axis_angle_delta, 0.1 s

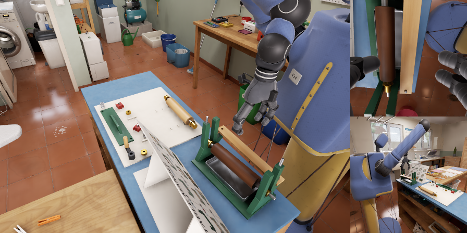R 437 110 1114, 1 -1 -100, -95 -30 0, 82, tips 0 -53 173, 15 51 174, -15 53 174. Base. Camera 831 580 1595, -21 -75 -62, -96 27 0

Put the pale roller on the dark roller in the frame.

position: 0.0 0.0 0.0; gripper: 15.2; thumb: 0.0 -3.4 0.5; index: 0.0 3.8 0.4; middle: 0.0 3.7 0.4
base: 0.0 0.0 0.0
